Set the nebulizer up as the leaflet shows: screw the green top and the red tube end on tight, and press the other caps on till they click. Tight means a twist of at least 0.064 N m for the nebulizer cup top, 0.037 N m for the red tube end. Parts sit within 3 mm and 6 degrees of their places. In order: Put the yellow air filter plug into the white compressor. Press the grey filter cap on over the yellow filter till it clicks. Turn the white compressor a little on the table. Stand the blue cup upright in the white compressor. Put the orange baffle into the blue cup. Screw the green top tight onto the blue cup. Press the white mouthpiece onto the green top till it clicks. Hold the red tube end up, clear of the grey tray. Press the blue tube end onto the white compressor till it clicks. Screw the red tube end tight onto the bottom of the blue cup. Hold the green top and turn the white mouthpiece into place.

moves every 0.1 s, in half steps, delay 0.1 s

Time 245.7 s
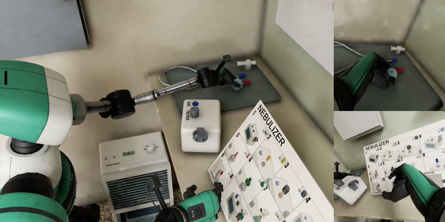C539 R514684389515551585598479496028t515517625i515576625m506544574r490540566l479539560e440683278 L560711544576564511515500401017t515476624i515431625m507456567r490460560l479460554e445697496

R500498500498500499500t500498500i500503500 L500496500m500500497r500499497l500499498
R503496503490496492500t500497500i500504500 L500474500
R509492505482490485500t500497500 L500450500
R510490508476486479500 L502436494498502499500m500499498r500499499l500499499
R510488508472486478500 L505434485496508499500
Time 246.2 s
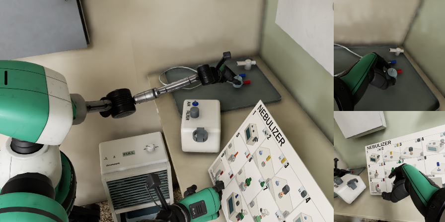C539 R515684390515556581596474500032t515514625i515580625m506544574r490540566l479539560e441683279 L560706544576564511515500401017t515476624i515431625m507456564r490459557l478459552e446696497

R507488509472486478500 L511440463489516496500
R507488509472484476500 L517452445483526494500r499499499e500490506
R505488510474482476500 L522460431479532493500
R503488510474482478500 L520464429477532492500
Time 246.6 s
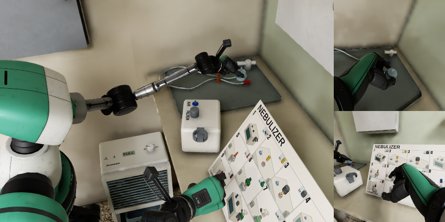C539 R517682391518569571590460517033t515514625i515580625m506544574r490540566l479539560e446683281 L562695536578563498504492400017t515476624i515431625m507455563r490458556l478459551e447693497

R502488511474482478500 L516468423477534492500
R502488513474480476500 L512470422479534493500
R500486513476480477500 L507470420479534495500
R498486512476480477500 L501472418479534495500
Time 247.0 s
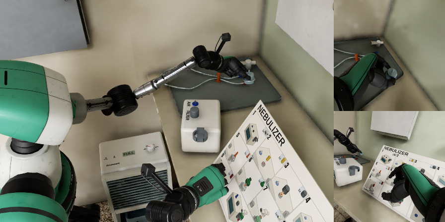C539 R518680393520577560581452534033t515514625i515580625m506544574r490540566l479539560e451683284 L566688522578557474483479404017t515475624i515431625m507455563r489458556l478458551e447693497

R496486511476478477500 L494472413478534497500
R495486513476478477500 L490474412478536497500e501506496
R495484513478478478500 L486472413478536497500e501506496
R495484515479476476500 L479476414477534498500e500508494
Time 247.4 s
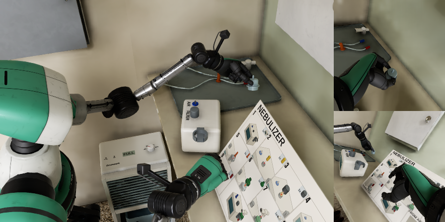C539 R518678395525583550566447554033t515514625i515580625m506544574r490540566l479539560e455681286 L565682503570549448460466415017t515475624i515431625m507455563r489458556l478458551e448694495

R493484514481476476500 L473476412477534500500
R491482514481476476500 L468476410477534500500
R491484514481474476500 L462478413477534500500
R491484514481474476500 L459478416474534502500
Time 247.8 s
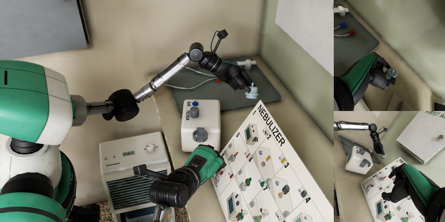C539 R517675398532585542546447571033t515514625i515580625m506544574r490540566l479539560e459680289 L560677484555538425441455433017t515475624i515431625m507455563r489458556l478458551e448696493

R490482516483474477500 L454478419473532503500
R491482514483474475500 L450476419473532503500
R488480515485474476500 L444476423473530505500
R487482514485474476500 L441476427472530507500
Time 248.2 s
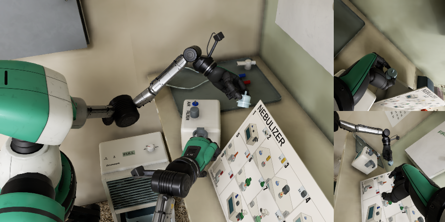C539 R515671401541584536520453586033t515514625i515580625m506544574r490540566l479539560e463679292 L549671464533521408427443461017t515475624i515431625m507455563r489458556l478458551e448700490

R487480514485474476500 L438476430472530507500
R488480515486474474500 L436474435470528508500
R487480514488474475500 L434472441469526510500
R486482516488472475500 L432472445469524510500
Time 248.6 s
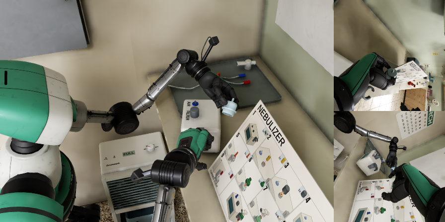C539 R513666404549580536496461592033t515514625i515580625m506544574r490540566l479539560e466677296 L536665449513503401425435489017t515475624i515431625m507455563r489458556l478458551e448705485

R484480516488472475500 L434470447468524512500
R484480516488472475500e514488513 L436470452468522512500
R485480514490472475500 L445474462473518512500
R484480516490472473500 L457480470478514507500
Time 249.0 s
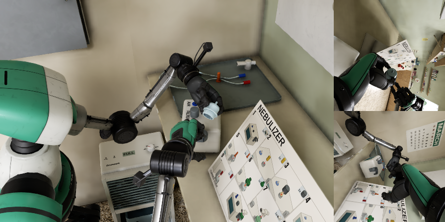C539 R510662408556573539471473592033t515514625i515580625m506544574r490540566l479539560e469676299 L521658438497481402431430516017t515475624i515431625m507455563r489458556l478458551e446711479

R484478516490472473500 L476486483488510504500
R482478515492472474500
R482478515492472474500
R482480515492472474500
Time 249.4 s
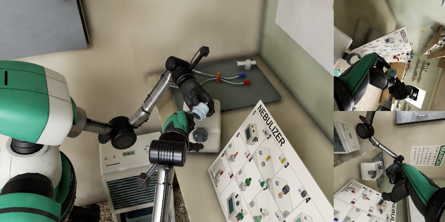C539 R507658411561565546449487585033t515514625i515580625m506544574r490540566l479539560e472674303 L515655434491471405435429527017t515475624i515431625m507455563r489458556l478458551e446714476

R482480515492472474500
R483482518493474477500
R495490521494478481500
R507500523496484486500
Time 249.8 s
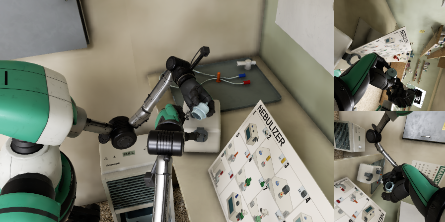C539 R503654415562556555433503574033t515514625i515580625m506544574r490540566l479539560e475673307 L515655434491471405435429527017t515475624i515431625m507455563r489458556l478458551e446714476

R507506515498492493500
R502504505499498497500
hold
hold
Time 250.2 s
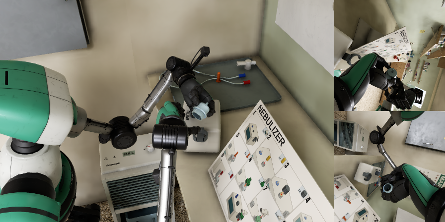C539 R504654418562553558428509569033t515514625i515580625m506544574r490540566l479539560e477673310 L515655434491471405435429527017t515475624i515431625m507455563r489458556l478458551e446714476

L498500499
hold
hold
R500498500
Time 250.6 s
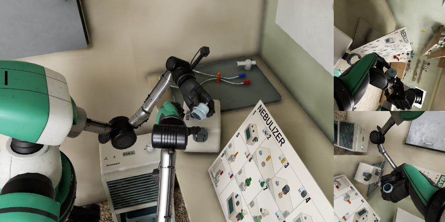C539 R504654418562553558428509569033t515514625i515580625m506544574r490540566l479539560e477673310 L515655434491471405435429527017t515475624i515431625m507455563r489458556l478458551e445714476

R501498503
R511498518502500501500
R517500536501500503500
R524500542501500503500
R523502538
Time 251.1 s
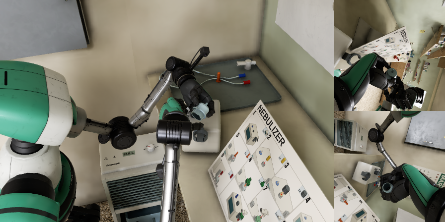C539 R506654423561554558428508569033t515514625i515580625m506544574r490540566l479539560e479673314 L515655434491471405435429527017t515475624i515431625m507455563r489458556l478458551e445714476

R522502529502500501500
R520502522
R512500513
Re500492500
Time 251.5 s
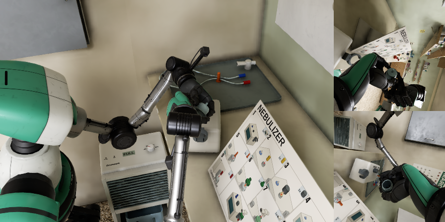C539 R511654429561554559428506569033t515514625i515580625m506544574r490540566l479539560e481673320 L515655434491471405435429527017t515475624i515431625m507455563r489458556l478458551e445714476

hold
Rt500504500i500497500
Rt500506500i500495500
Ri500495500
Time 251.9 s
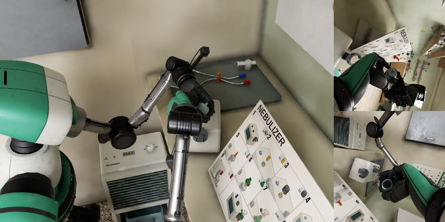C539 R511654429561554559428507569032t515514625i515580625m506544574r490540566l479539560e481672320 L515655434491471405435429527017t515475624i515431625m507455563r489458556l478458551e445714476

Rt500502500i500499500
Rt500506499i500495499m500500499r500500499l500500499
Rt501512498i501489498m500500497r500500497l500500497
Rt501516496i502485497l501500497
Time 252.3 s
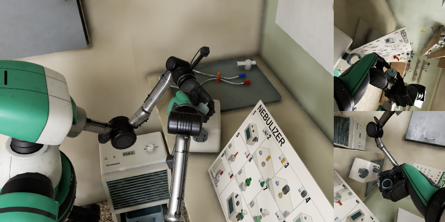C539 R511654429561554559428507569026t515518625i515575625m506544574r490540566l479539560e481672320 L515655434491471405435429527017t515476624i515431625m507455563r489458556l478458551e445714476

Rt500511498i501492499m500500497r500500497
Rt499508499i500495500m500500497r500500497l501501497
R503498503t499504500i500497500m500500497
R504498506t499505499m500500497r500500497l500500498
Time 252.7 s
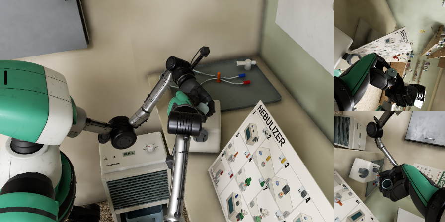C539 R511654429561554559428507569018t517523624i516569625m506544570r490540562l479540555e481672320 L515655435491471405435429527017t515475624i515432625m507455563r489458556l478458551e445714476

R504498506t499511498i501491498m500500497r500501497l500500498
Rt499515497i501487497m500500497 L499498497500500500500
Rm500500497r500501498l500501498
Rt498516496i501485496m500500497r500501498
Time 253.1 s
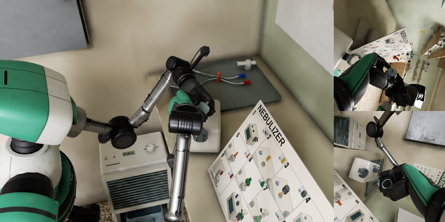C539 R512654429561554559428507569017t517524624i516569625m506544566r490541559l479540553e481672320 L515655435491471405435429527017t515475624i515432625m507455563r489458556l478458551e445714476

Rt498517496m500501498
hold
Ri502485496m500501499r499501499l500501499 Lt500488497i502512497r500499500
Lt500496499i501504499
Lt500501500i500499500r500501500
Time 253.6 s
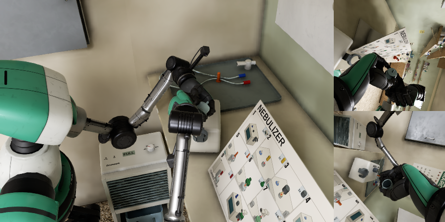C539 R512654429561554559428507569017t517524624i515569625m506545563r490542557l478541552e481672320 L515655435491471405435429527017t516476624i515432625m507455563r490458556l478458551e445713476

R501498503 Lt500501500r500501500
Lt500501500i500498500
Rt499514497i502487497r500501499 Lt500502500i500498500
Rt499508499i501492499 L498500499t500505500i500494500m500500502r500500501l500501501
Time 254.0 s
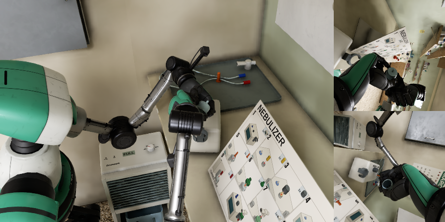C539 R512654429561554559428507569017t515524624i515569625m506545563r490542556l478542551e481672321 L515655435491471405435429527020t516478624i515430625m507455563r490458556l478458551e445714476

Rt500507499i501494499 Lt500511500i500489500m500501506r500502503l500501504
Lt500509500r500501506l500501503
Rm500500501 Lt500505500i500495500m499500506l501502503
Rr500500501 Lm499500506r500500503l501502503
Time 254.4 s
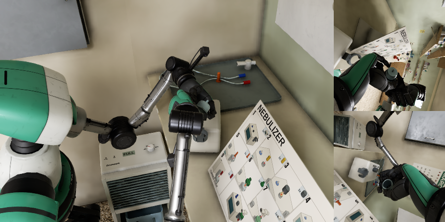C539 R512654430561554559428507569018t514524624i516569625m506545563r490543556l478542551e481672321 L515655434491471405435429527034t516487624i515420625m507456568r490460560l478460554e445714476

Lr500500502l501501503
Lr500500502
Lr500500502l501500502
Lr500500502
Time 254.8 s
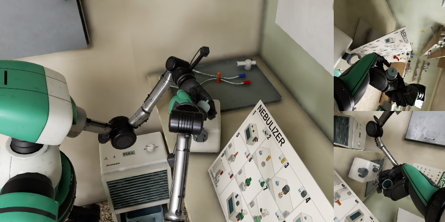C539 R512654430561554559428507569018t514524624i516569625m506545564r490543557l478542551e481672321 L515655434491471405435429527035t515488624i515419625m506456574r490460564l479461558e445714476

Lr500500502
Rt502507499 Ll500499501
L501500503
L507500523
R498500499500502500500 L513498547500498500500t500497500i500503500
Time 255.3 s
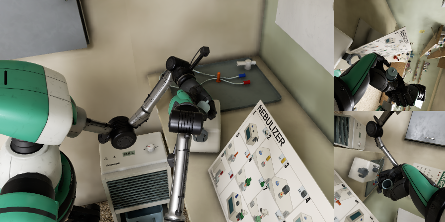C539 R512654430561554559428507569018t515524625i516569625m506545564r490543557l478542551e481672321 L515655435491471405435429527035t515488624i515419625m506456574r490460566l479461559e445714476

R493502495500504506500 L523500563504494499500t500492500i500508500
R490506492502508513500 L534502567511488499500t500488500i500512500
R493506495503514522500 L545502560517480500500t500496500i500504500
R499506502503520528500 L551504554523472500500t500496499i500505499r500500499l500500499
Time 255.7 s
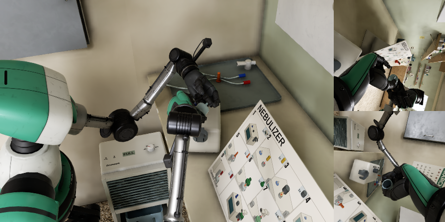C539 R511655428560557557430502572018t515524625i516569625m506545564r490543557l478542551e481672320 L521655448497476403433428520022t516479624i515428625m506456574r490460566l479461560e446709481

R502504507503522533500 L554508552526470498500t499500500i499502500r501500500l500501500
R501504509503522533500 L552512558528468499500t499497500i499504500r501500500
R501504509503522533500 L546518563528470499500t500497500m500500501r500500501l500500501
R503504510503524533500 L542522569528470497500i500503500r499500500
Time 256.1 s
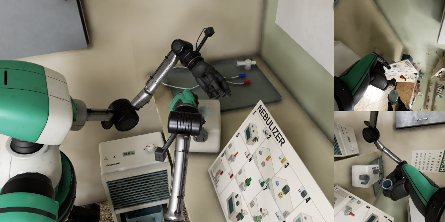C539 R511656429554568550442487580018t515524625i516569625m506545564r490543557l478542551e481672320 L532658457515492401431427496020t515478624i515430625m506456574r491460566l479461559e447703488

R504502508504524531500 L538524574528470497500t501491498i502509498m500500498r499500498l500499498
R504502508506522532500 L533526581529472495500t500501500i500501500m501500500r500500499l501500500
R502502507506522532500 L527528586531474496500t500495499i500506499m500500499r500500499l501500499
R502502507505522534500 L522530590531474496500t499503501i499496501m500500502r500500501l500500501
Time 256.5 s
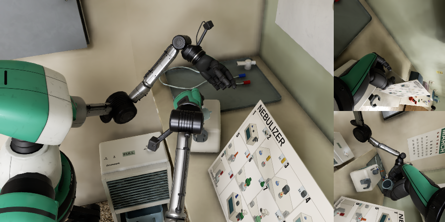C539 R511658431543579544463471588018t515524625i516569625m506545564r490543557l478542551e482671322 L542664475536513408434434464012t515473623i516435625m507457573r490460565l479461559e445699494

R504500508506522532500 L517532597531474496500
R504502508506522532500e500494500 L511534601531474496500m500500501
R504502508506522532500 L504532603533476497500
R504502506508522532500 L500532604533478497500
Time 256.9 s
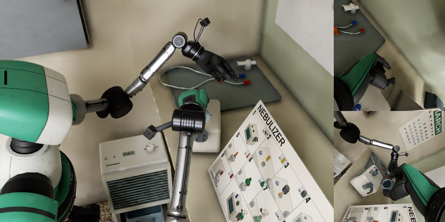C539 R512659433530586542485461591018t515524625i516569625m506545564r490543557l478542551e482671322 L546672496553531421441447439015t515475624i515432625m506457574r490460566l478461560e441697500

R506504506508522532500 L494532604533478497500
R506504506506522532500 L489530606530480498500
R506502506506522532500 L482528606530480498500
R506500506508522532500 L479528605532482498500
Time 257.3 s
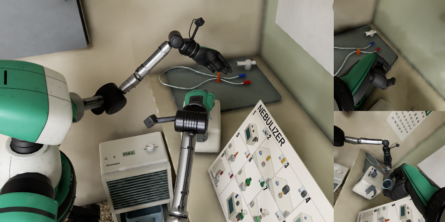C539 R512659434518589542506456590018t515524625i516569625m506545564r490543557l478542551e482671323 L545678516563545436449462423015t515475624i515432625m506457574r490460566l478461560e435697506

R506502506508522532500 L473528603532482498500
R506502506508520532500 L469526601532484500500
R506502506508520532500 L467528603532484500500
R509502505508522532500 L466528598530486500500
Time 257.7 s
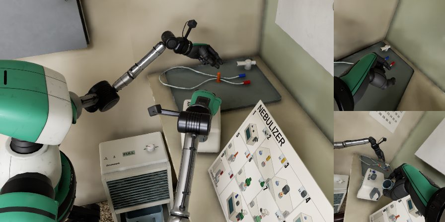C539 R513660435501589546533456583018t515524625i516569625m506545564r490543557l478542551e482672324 L539685541570558458460483410015t515475624i515432625m506457574r490460566l478461560e427697511

R509504505508522532500e501498498 L476538581525488500500
R509504505508522532500 L490548560521490501500e478506507
R511504504508522532500 L507554530513494500500
R511504504508522532500 L516546508
